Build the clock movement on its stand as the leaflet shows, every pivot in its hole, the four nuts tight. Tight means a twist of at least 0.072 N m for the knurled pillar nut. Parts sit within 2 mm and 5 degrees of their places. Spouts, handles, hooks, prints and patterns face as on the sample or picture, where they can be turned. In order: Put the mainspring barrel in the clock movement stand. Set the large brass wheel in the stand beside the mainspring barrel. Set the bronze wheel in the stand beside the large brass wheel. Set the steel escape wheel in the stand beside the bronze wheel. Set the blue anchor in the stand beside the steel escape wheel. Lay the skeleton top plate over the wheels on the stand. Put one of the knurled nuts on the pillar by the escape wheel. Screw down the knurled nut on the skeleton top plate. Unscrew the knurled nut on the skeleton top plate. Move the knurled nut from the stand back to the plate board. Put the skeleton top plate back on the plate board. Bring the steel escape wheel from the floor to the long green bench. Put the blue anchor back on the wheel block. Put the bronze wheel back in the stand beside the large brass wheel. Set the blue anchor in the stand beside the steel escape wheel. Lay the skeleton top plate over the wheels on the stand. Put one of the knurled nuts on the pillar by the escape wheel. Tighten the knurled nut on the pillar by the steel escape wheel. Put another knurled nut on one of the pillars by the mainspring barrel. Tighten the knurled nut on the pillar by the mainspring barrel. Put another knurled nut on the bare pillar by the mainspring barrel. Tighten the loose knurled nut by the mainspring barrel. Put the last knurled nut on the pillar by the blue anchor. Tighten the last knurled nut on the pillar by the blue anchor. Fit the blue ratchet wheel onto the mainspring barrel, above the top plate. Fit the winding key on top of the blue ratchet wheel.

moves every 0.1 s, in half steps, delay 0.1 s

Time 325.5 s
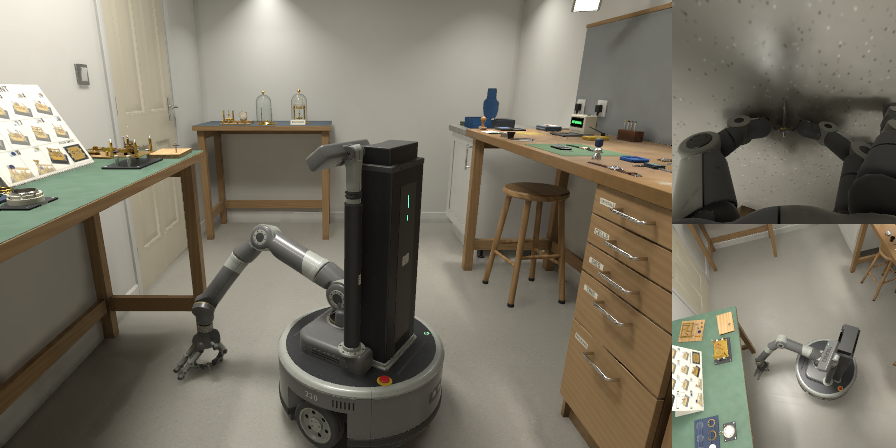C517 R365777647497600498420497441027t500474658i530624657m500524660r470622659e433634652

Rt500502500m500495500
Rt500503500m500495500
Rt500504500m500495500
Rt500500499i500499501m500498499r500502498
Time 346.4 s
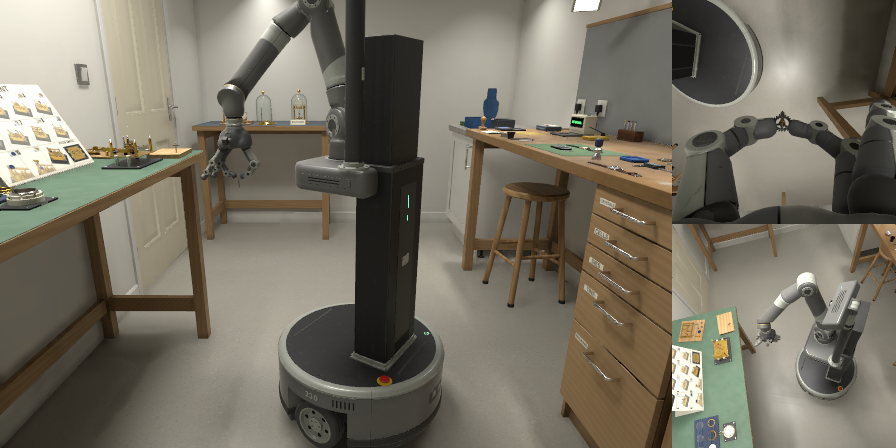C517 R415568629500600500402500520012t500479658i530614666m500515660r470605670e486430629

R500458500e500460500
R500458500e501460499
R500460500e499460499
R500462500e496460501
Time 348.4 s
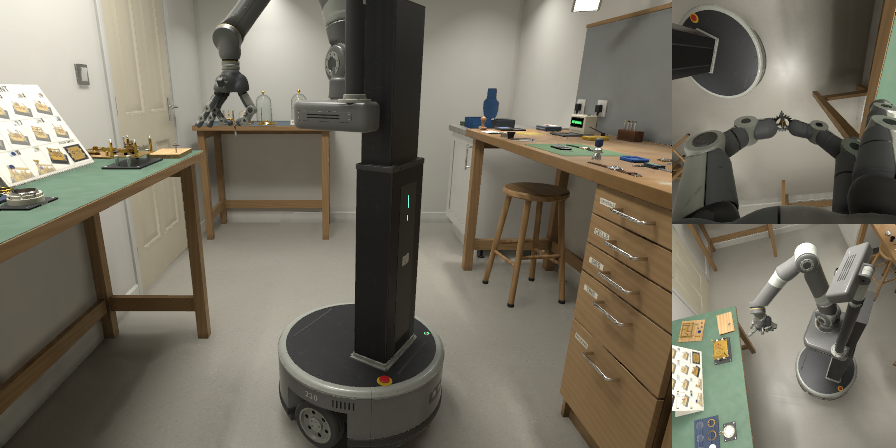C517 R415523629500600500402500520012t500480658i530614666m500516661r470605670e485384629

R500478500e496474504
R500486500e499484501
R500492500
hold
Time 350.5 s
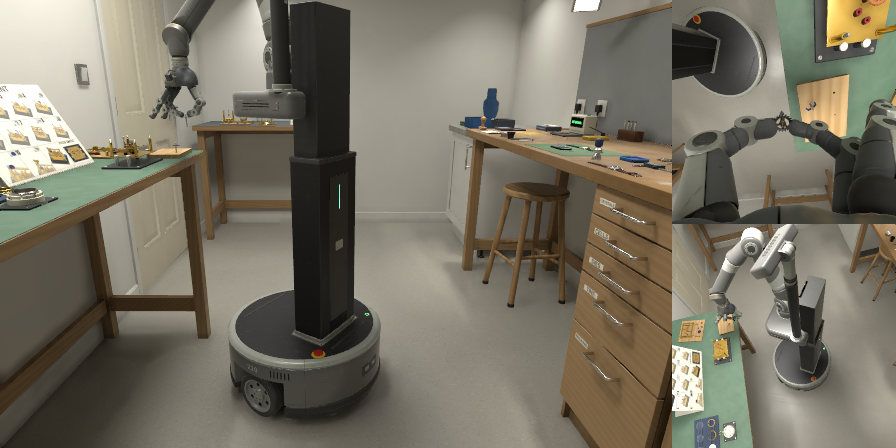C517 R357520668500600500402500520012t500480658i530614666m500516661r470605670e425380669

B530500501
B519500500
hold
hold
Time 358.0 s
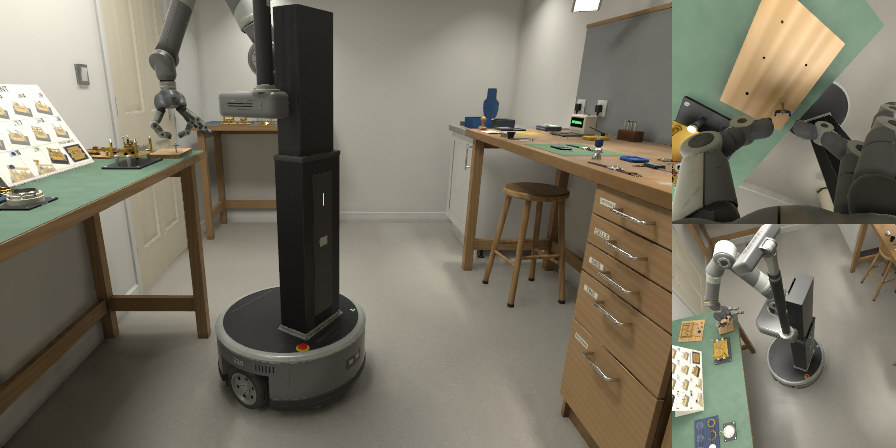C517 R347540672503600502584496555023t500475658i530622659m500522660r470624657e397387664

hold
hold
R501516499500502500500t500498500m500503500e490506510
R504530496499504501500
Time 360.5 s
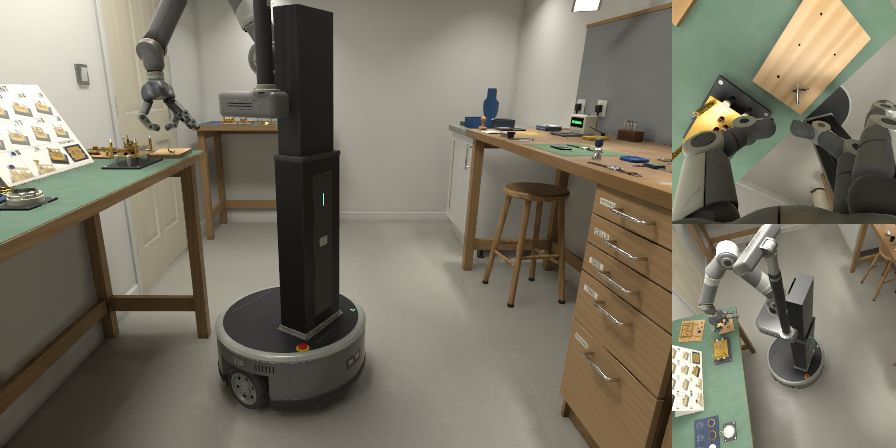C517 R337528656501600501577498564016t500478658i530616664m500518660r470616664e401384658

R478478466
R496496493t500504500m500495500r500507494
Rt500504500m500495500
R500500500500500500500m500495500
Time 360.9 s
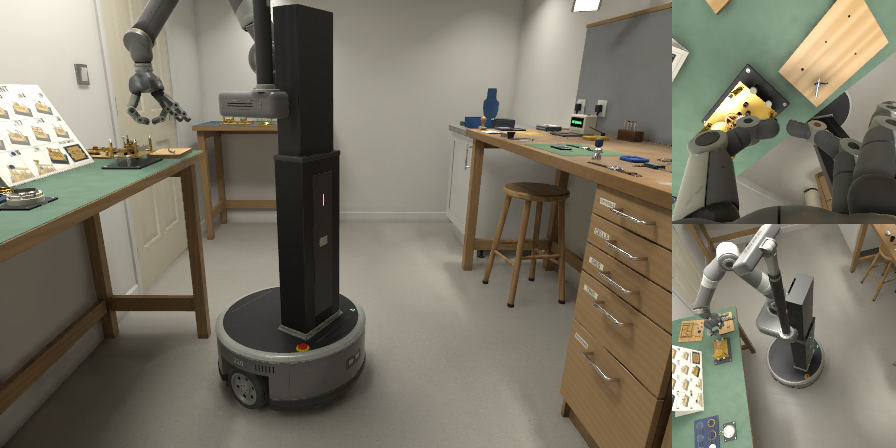C517 R335525652501600501574498567005t500483658i530621661m500512660r470624657e401384656

Rt500504500m500495500
R501502504t500495500i500505496m500509500
R510512519t500485501m500519500
R519524537500498500500t500484501i500503497m500519500
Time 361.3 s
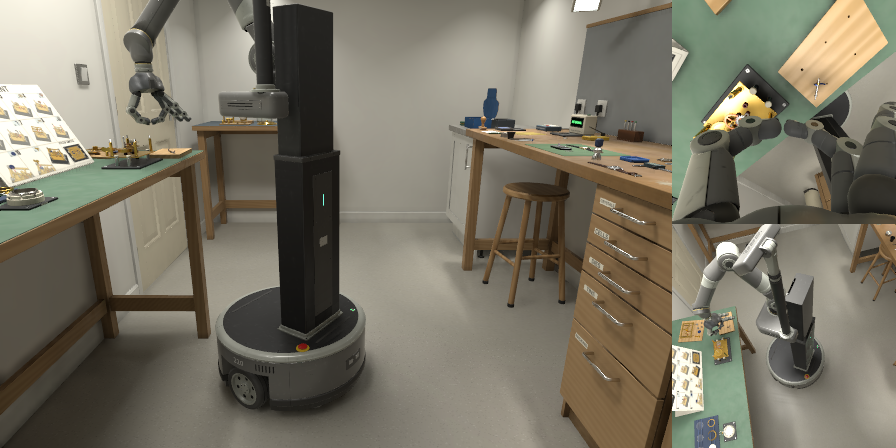C517 R335526653501600502574498567013t500480658i530624658m500517660r470625657e401384657

R529540558501498499500t500489501
R531552570501498499500
R530556566t500498500
R525550548t500499499
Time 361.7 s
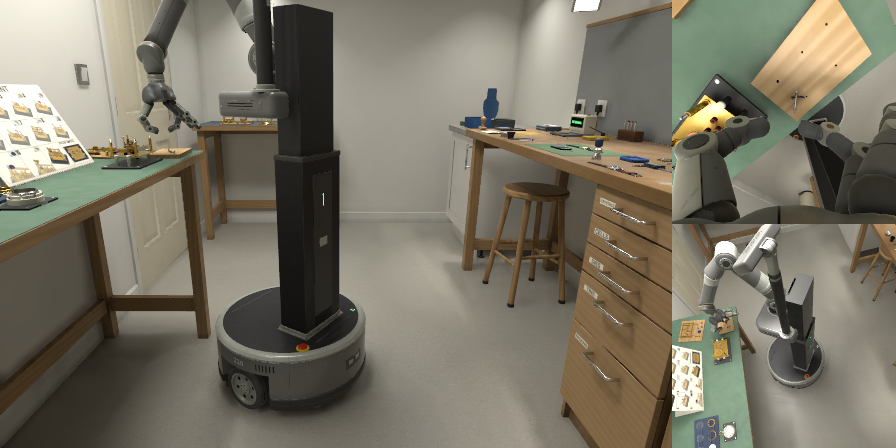C517 R342537667502600502573497568036t500469659i530625657m500529660r470625657e397387662

R514538526
R506526509501500499500
R501512501
R500504500
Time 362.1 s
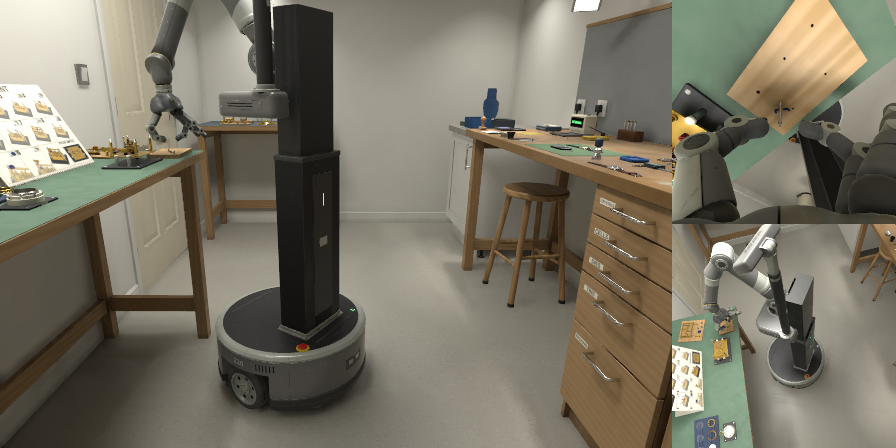C517 R344543670503600502573496568036t500469658i530625657m500529660r470625657e393389664

hold
hold
R500514500
R500530500501500501500
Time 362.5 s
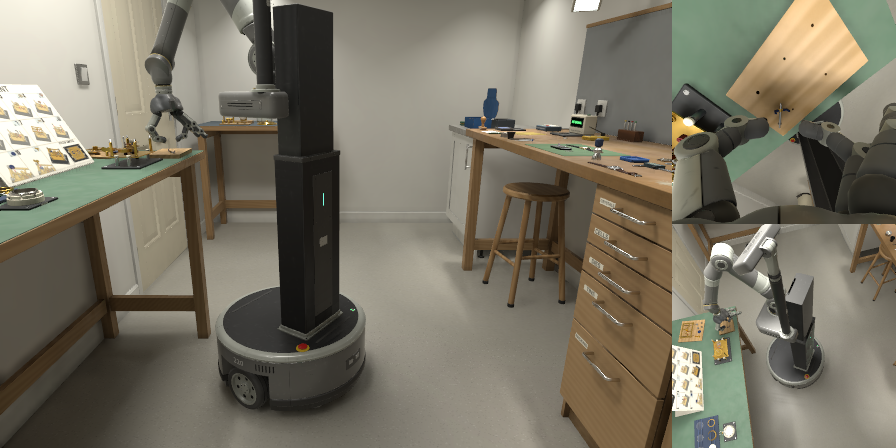C517 R344544670503600502573496568036t500469658i530625657m500529660r470625657e392390664

R500536500
R500534500
R500528500
R500520500
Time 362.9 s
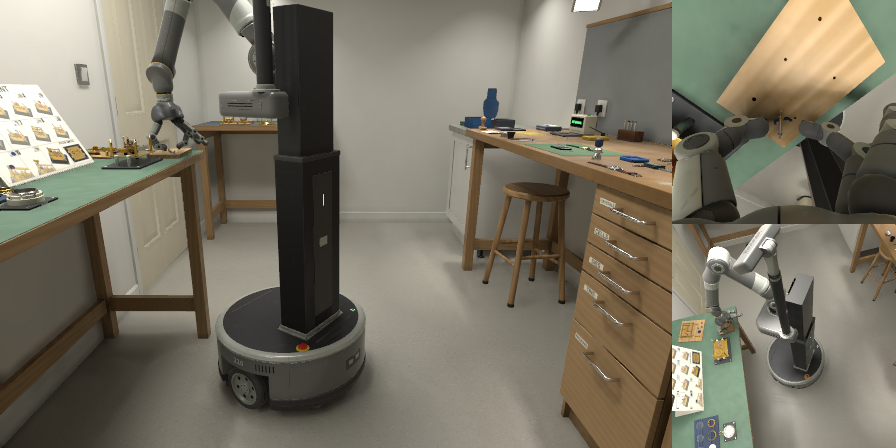C517 R344552670502600503573496568036t500469658i530625657m500529660r470625657e386394664

R500510500
hold
hold
R500502500t500504500m500496500
Rt500505500m500495500
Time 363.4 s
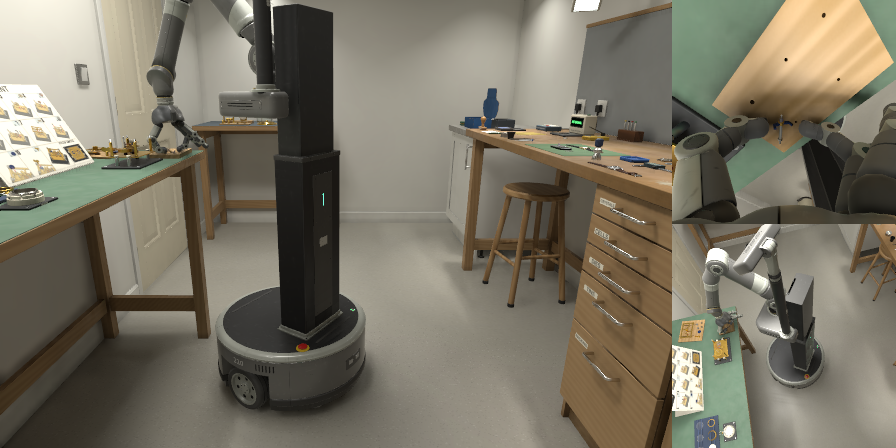C517 R344553670502600503573496568036t500469658i530625657m500529660r470625657e385395664

Rm500495500
Rm500495500
Rt500503500m500495500
Rm500495500
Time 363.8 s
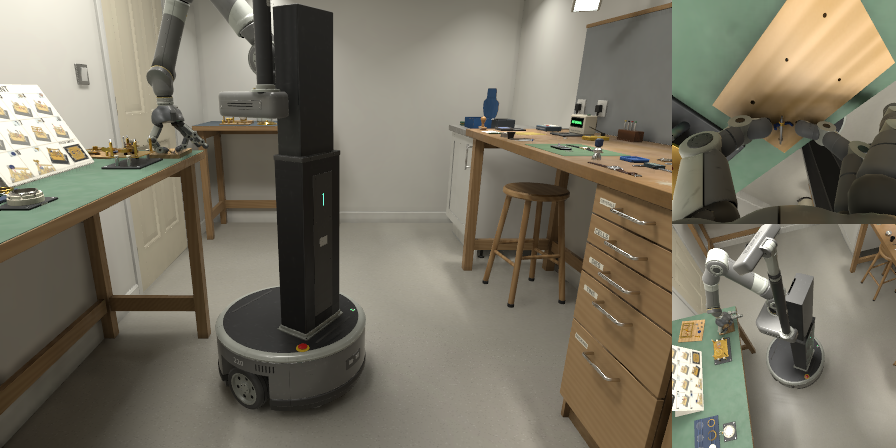C517 R343553670502600503573496568026t500473658i530625657m500522660r470625657e385395664

R501502501t500503500m500495500
Rt500501500m500501500
Ri500498502m500499499r500498502
Ri500495504r500495504
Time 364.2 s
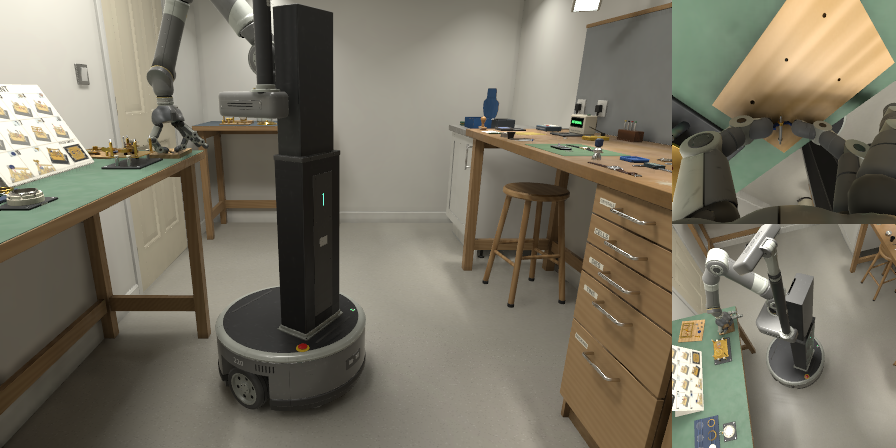C517 R344553670502600503573497568022t500475658i530625657m500520660r470625657e385395664

Ri500493506m500497499r500494505
Ri500494505r500494505
Ri500496503r500496503
Ri500497502r500497502
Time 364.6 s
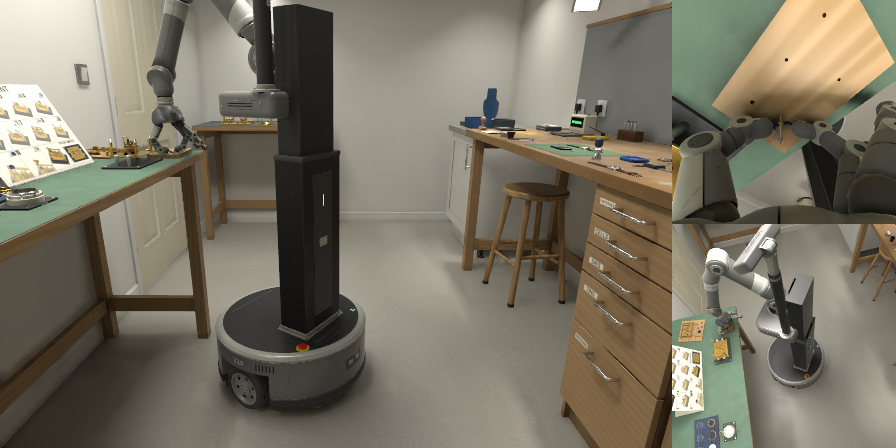C517 R344553670502600503573496568021t500474658i530618663m500519660r470618662e385395664

hold
Rr500499501
R500498500
R500494500
hold
Rt500502500m500498500
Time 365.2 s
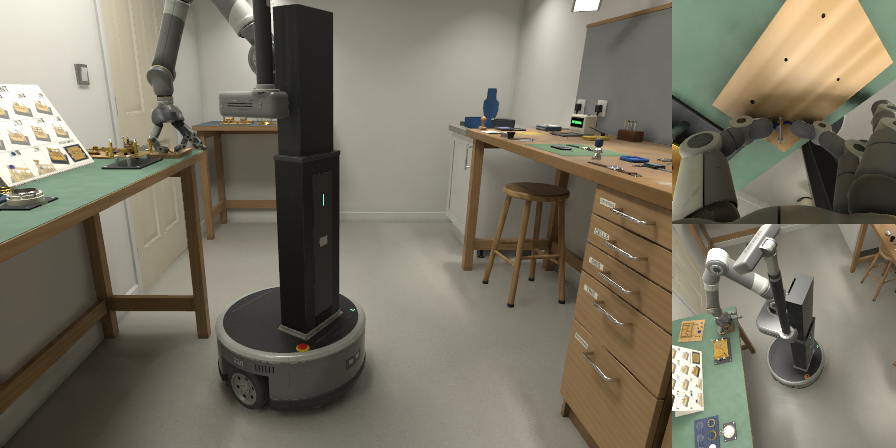C517 R344553670502600503573496568020t500475658i530615664m500518659r470615664e385395664

hold
hold
R501498510500510500500t500502499m500497499
R502498523500524500500i500498502r500498501
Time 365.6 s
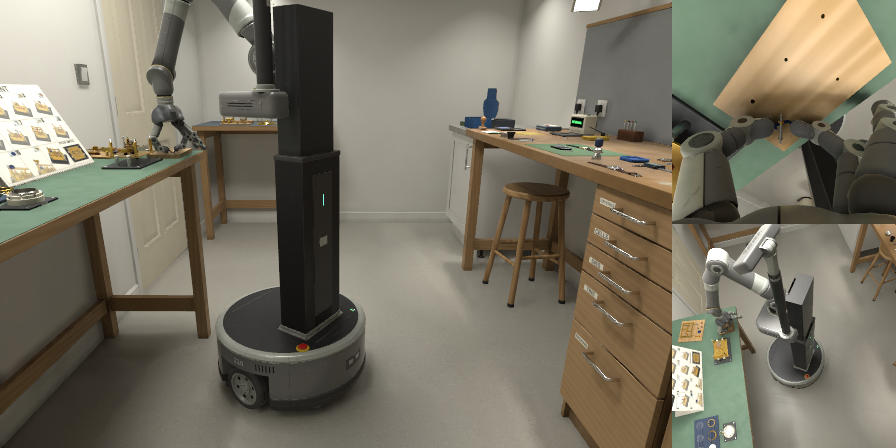C517 R344553671502600503574496567019t500476658i530615664m500518660r470615665e385394664

R501498535500534500500i500497502r500497502
R501498541500542500500i500496503r500497502e502502523
R501500544499546501500r500498502e501504524
R503500547499548501500i500498501r500498501e500504517
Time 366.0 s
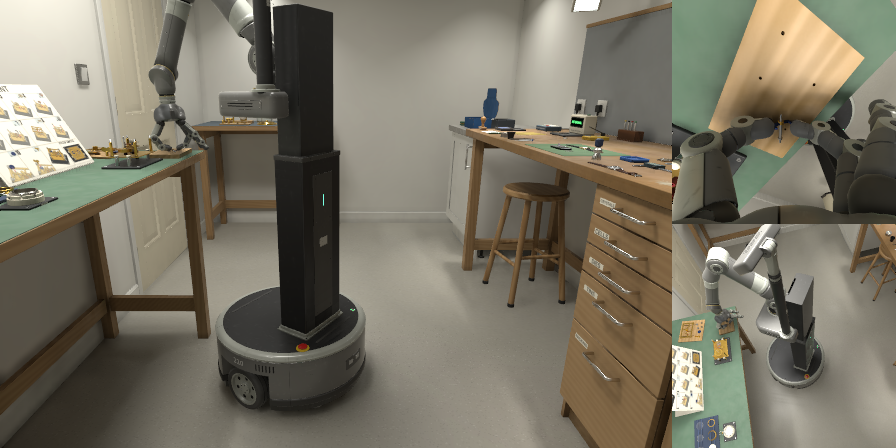C517 R344552678503600502590496544018t500476658i530612667m500518660r470612666e386395668

R505500545500548500500e500504514
R506500547500546500500
R506500547500546500500
R508500545500546500500
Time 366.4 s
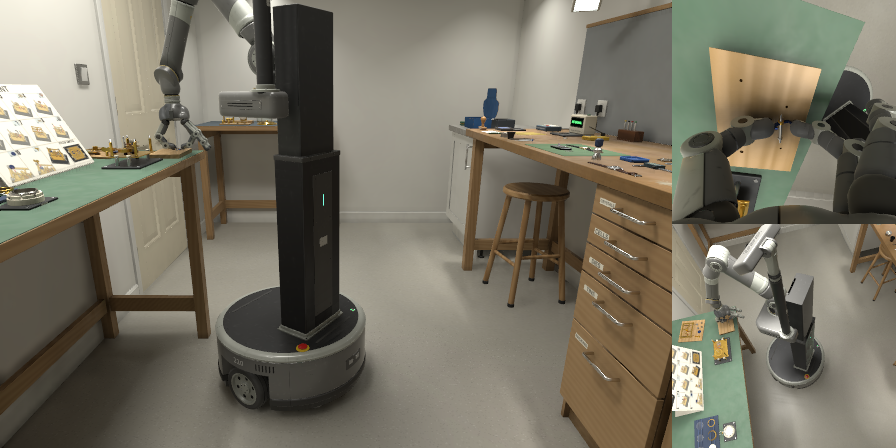C517 R345552689503600500600497509018t500476657i530611667m500518660r470611667e386396672

R509500544501546499500
R509500541501542499500
R508500531500534500500e494504497
R505500523500524500500
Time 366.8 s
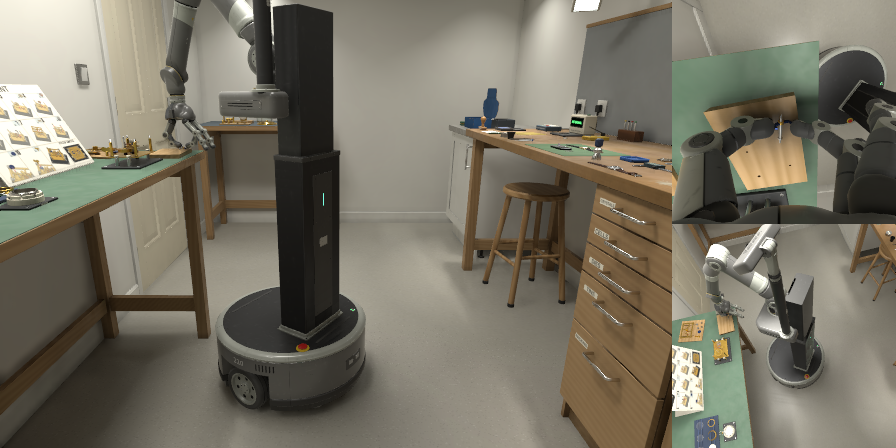C517 R347552698504600499597496475018t500476657i530611667m500518660r470611667e385397673

hold
R500500503501502501500
hold
R501498501500500500500
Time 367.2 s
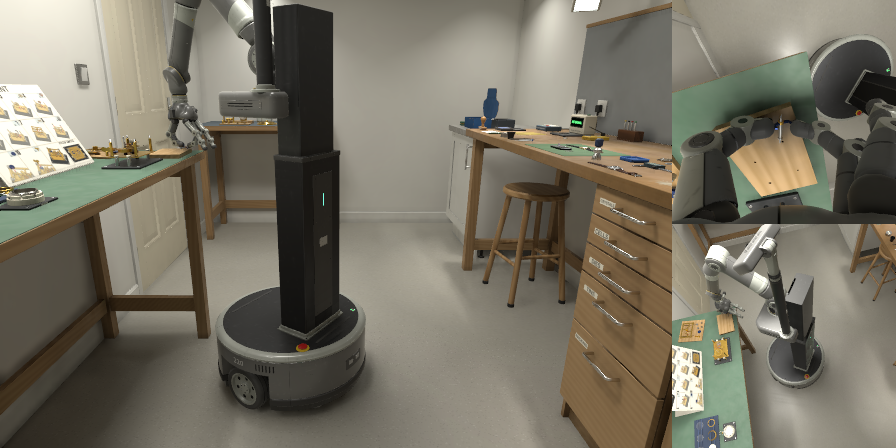C517 R347552700503600499595497468018t500476657i530611667m500518660r470611667e385397672

hold
R500500500
hold
hold
R501500499t500501500m500496498r500500501
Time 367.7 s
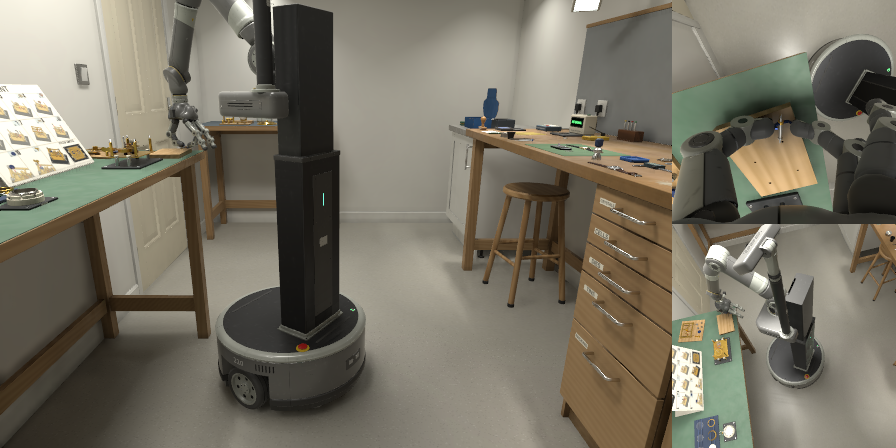C517 R347552700503600499595497468018t500476657i530611667m500518660r470611667e385397673

hold
hold
Rr500500499
Rr500502498
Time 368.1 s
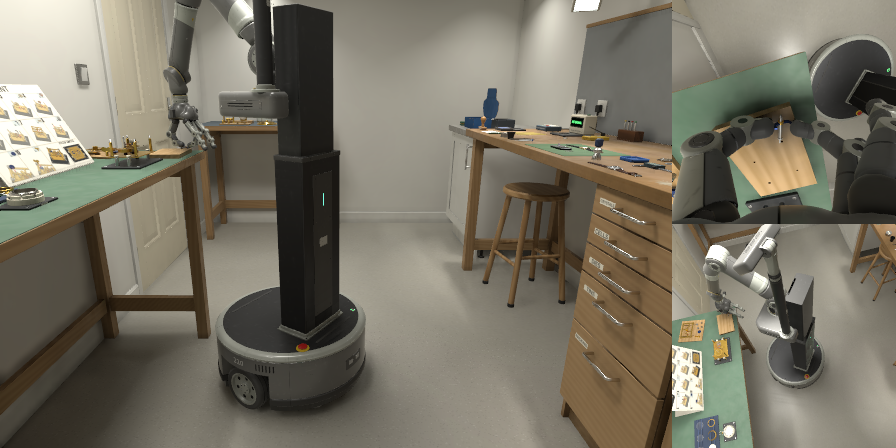C517 R347552700503600499595497468018t500476658i530611667m500518660r470611668e385397672

Rr500501499
R503500500r500499501
R506500500
R506500500
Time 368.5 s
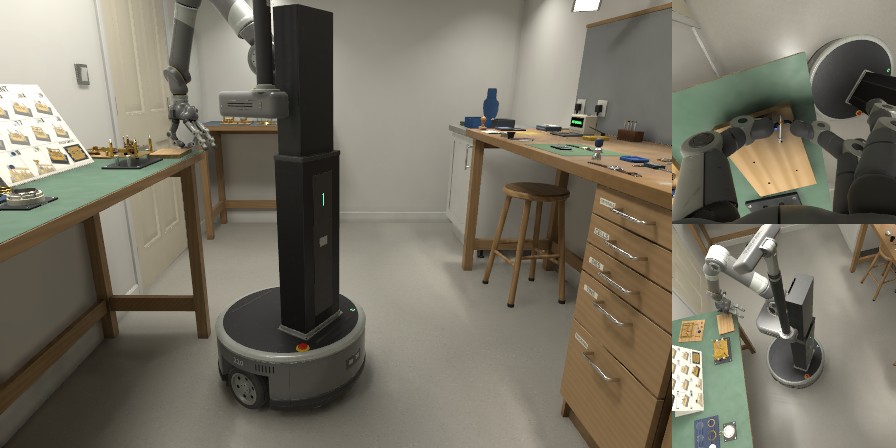C517 R348552700503600499595497468018t500476658i530611667m500518660r470611668e385397672

R506502500
R504502501
hold
hold
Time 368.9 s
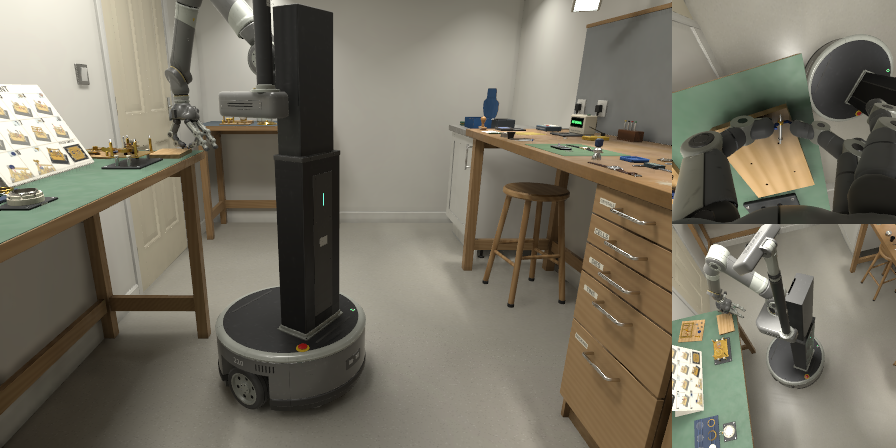C517 R349553700503600499595497468018t500476658i530611667m500517660r470610668e385397673

Rm500497499
Rt500501500m500499500
Rt500499500m500501500
Rt500497500m500502500
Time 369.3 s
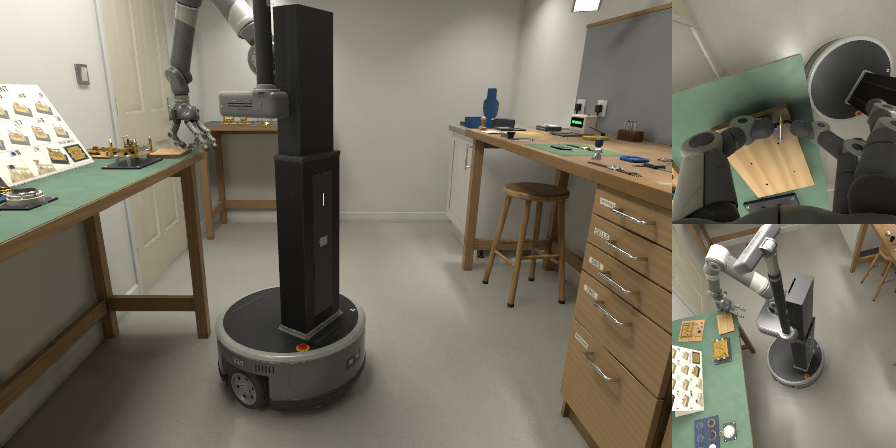C517 R349553700503600499595497468019t500476658i530611667m500518660r470610668e385397673

Rt500496500m500504500
Rt500496500m500504500
Rt500499500i500506496m500505500r500506496
Ri500510493r500510493
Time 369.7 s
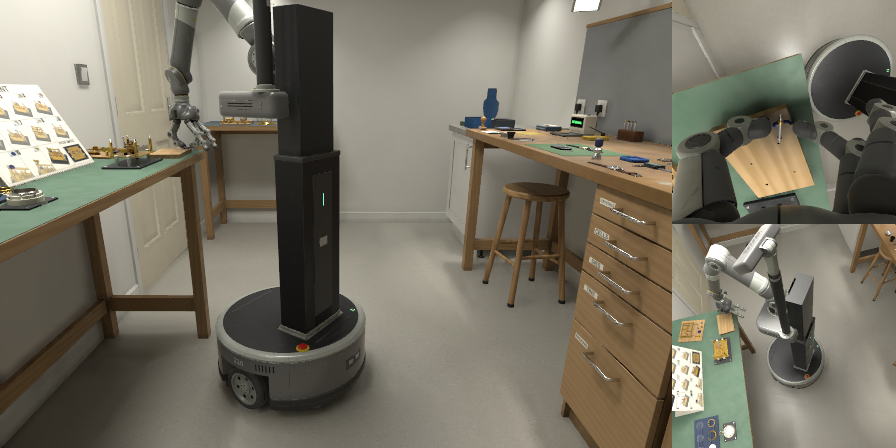C517 R349553700503600499595497468027t500472658i530612667m500522660r470612667e385397673

Rt500501500i500510492r500511492
Ri500508494r500508493
R500498500i500505496
R500490500r500505496
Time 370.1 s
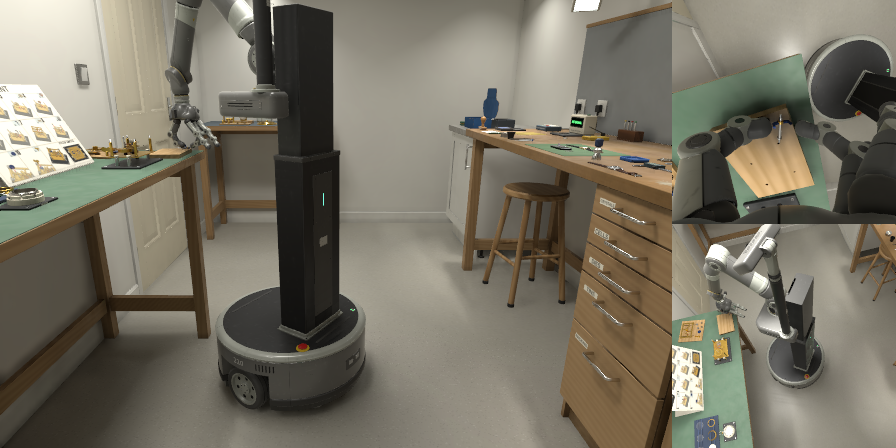C517 R349552700503600499595497468028t500473658i530624657m500524660r470620661e385397673

R500482500
R500478500499492499500i500503498
R500478500499480499500
R500478500500468500500i500502498
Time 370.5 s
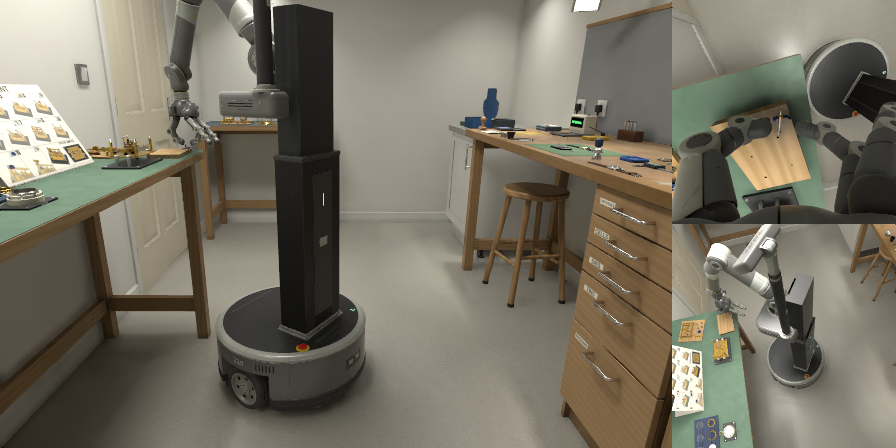C517 R349548700504600499597496475028t500473658i530624658m500524660r470625657e388394672

R501480501500458500500
R500484500500450500500
R500486500500446500500
R501490501500444500500
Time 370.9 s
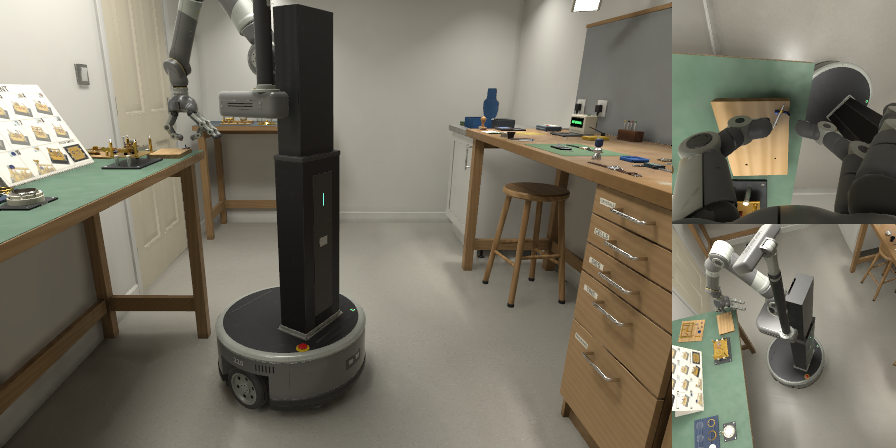C517 R349544700504600501599496512028t500473658i530625657m500524660r470625657e392392673

R501494501500444500500
R500496500500442500500
R500496500500440500500
R501496501500438500500e517496520
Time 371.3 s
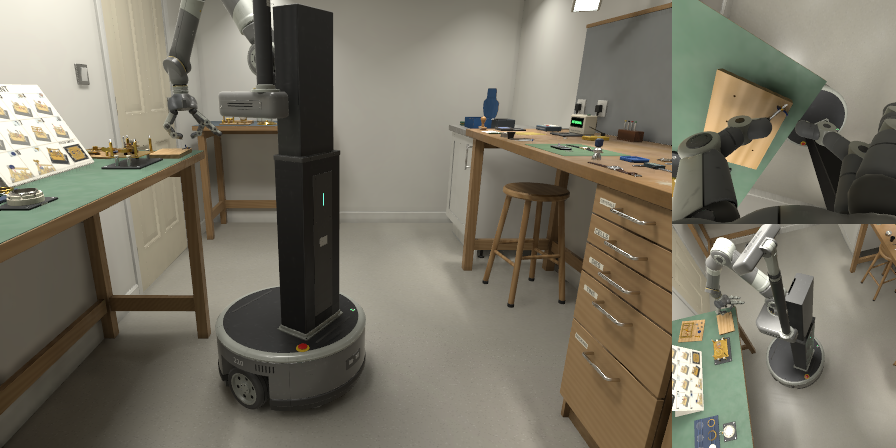C517 R349543700503600502584496554028t500473658i530625657m500524660r470625657e395391675

R501496501500436500500
R501496501500436500500
R500496500500436500500
R500496500500434500500
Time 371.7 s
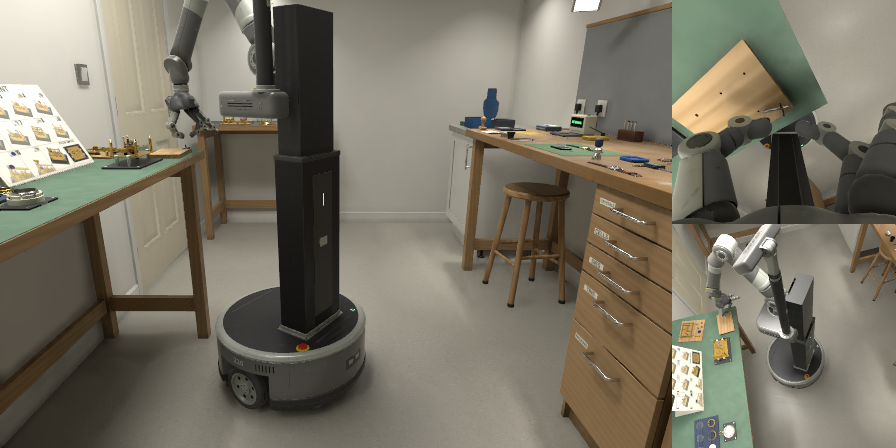C517 R349542700502600503547496588028t500473658i530625657m500524660r470625657e398390679

R501496501500434500500
R501496501500434500500
R501494501500434500500
R501494501500436500500
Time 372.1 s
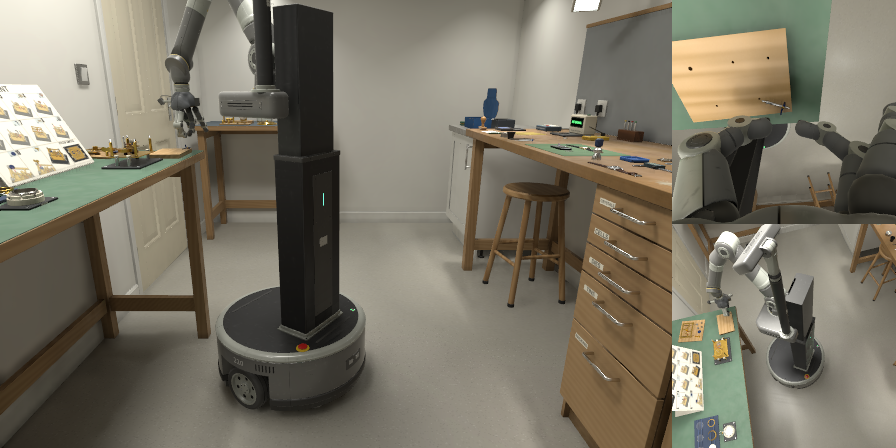C517 R349541701500600504497496600028t500473658i530625657m500524660r470625657e401389682

R501496501500436500500
R500496503500438500500e517502526
R500496503500438500500
R501496504493440504500
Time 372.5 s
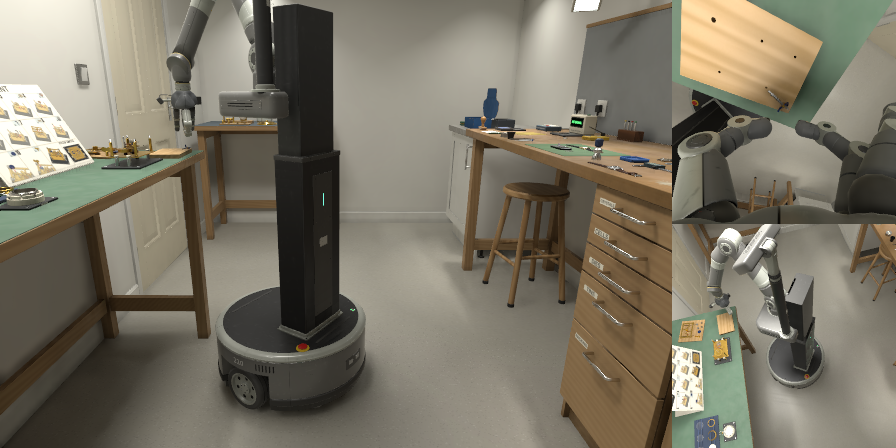C517 R349540701498600503450496587028t500473658i530625657m500524660r470625657e405389687

R504498504484442510500
R504498507483446514500
R503498509481448515500
R501498504481452518500
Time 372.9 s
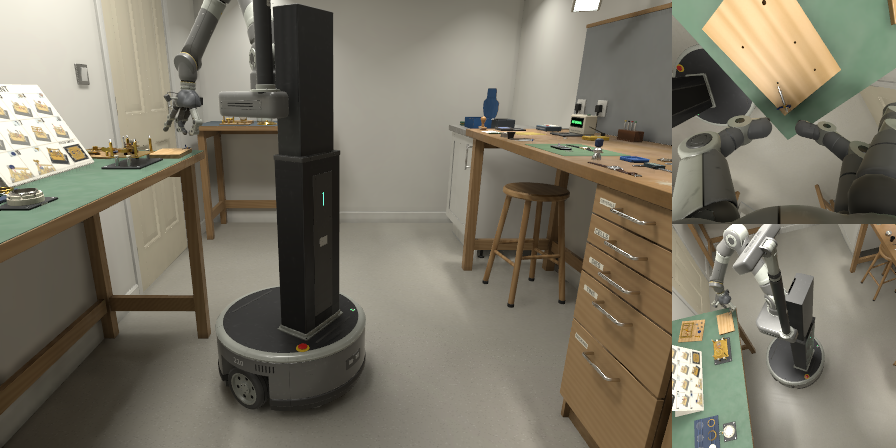C517 R350540702491599489418499558028t500473658i530625657m500524660r470625657e415392701

R503498506480454519500
R504500507478460521500
R504500507474470522500
R503500509471480522500e583574589
